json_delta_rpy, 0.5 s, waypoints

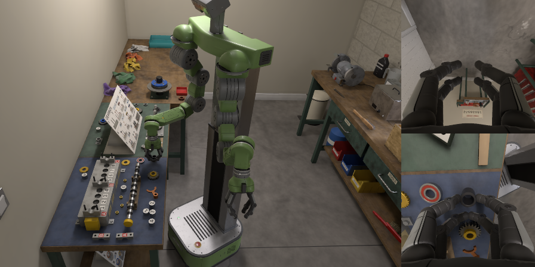R 290 -170 847, -1 0 -100, -86 51 1, 24, tips 18 -19 147, 18 21 147, -18 6 142, -18 -6 142. L 281 569 1122, 18 33 -93, -88 47 0, 23, tips 19 19 147, 18 -20 146, -18 -20 147, -18 20 147. Base. Camera 850 1095 2023, -47 -67 -58, -84 54 5

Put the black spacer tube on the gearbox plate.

{"right": {"position": {"x": 16.9, "y": -16.6, "z": 27.1}, "rotation": {"roll": -7.6, "pitch": 4.5, "yaw": -14.3}, "grip": 0.07, "thumb": {"thumb_x": 0.0, "thumb_y": 18.9, "thumb_z": -8.0}, "index": {"index_x": 0.0, "index_y": -26.9, "index_z": -11.0}, "middle": {"middle_x": 0.0, "middle_y": -9.6, "middle_z": -4.9}, "ring": {"ring_x": 0.0, "ring_y": 9.6, "ring_z": -4.9}}, "left": {"position": {"x": -0.1, "y": 0.0, "z": 0.0}, "thumb": {"thumb_x": 0.0, "thumb_y": -0.2, "thumb_z": -0.4}, "index": {"index_x": 0.0, "index_y": 0.6, "index_z": -0.1}, "middle": {"middle_x": 0.0, "middle_y": 0.1, "middle_z": 0.0}, "ring": {"ring_x": 0.0, "ring_y": 0.4, "ring_z": 0.0}}, "base": {"forward": 0.1, "left": 0.0, "turn_left": 0.0}}
